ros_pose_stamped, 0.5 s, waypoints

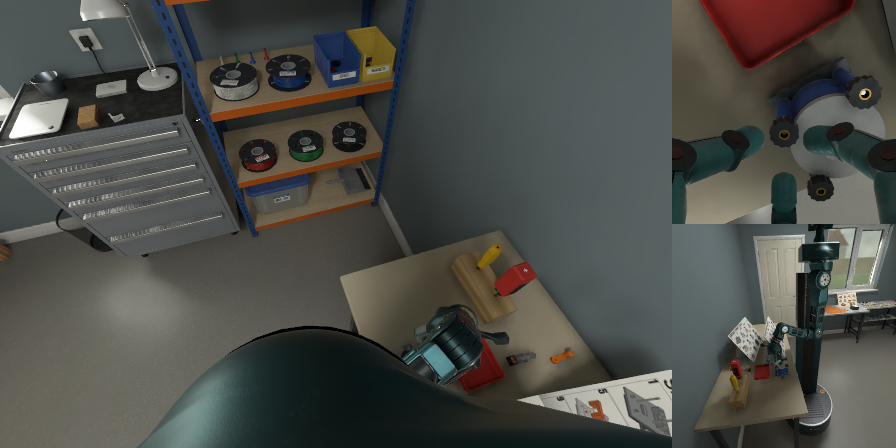R 207 -287 126, 0 0 -100, -56 83 0, 32, tips 0 -25 153, 21 12 152, -21 12 152. Base. Camera 100 -17 861, 55 -13 -82, -23 -97 0
pose: {position: {x: 0.2072, y: -0.2868, z: 0.1262}, orientation: {x: -0.295, y: 0.956, z: 0.001, w: 0.001}}
gripper: {position: 0.0322}
thumb: {thumb_x: 0.0000, thumb_y: -0.0246, thumb_z: 0.1526}
index: {index_x: 0.0211, index_y: 0.0122, index_z: 0.1522}
middle: {middle_x: -0.0211, middle_y: 0.0122, middle_z: 0.1520}
base: {forward: 0.0000, left: 0.0000, turn_left: 0.000}

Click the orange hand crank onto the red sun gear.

pose: {position: {x: 0.2117, y: -0.2846, z: 0.1286}, orientation: {x: -0.315, y: 0.949, z: -0.005, w: -0.008}}
gripper: {position: 0.0111}
thumb: {thumb_x: 0.0000, thumb_y: -0.0121, thumb_z: 0.1476}
index: {index_x: 0.0069, index_y: 0.0041, index_z: 0.1453}
middle: {middle_x: -0.0070, middle_y: 0.0041, middle_z: 0.1460}
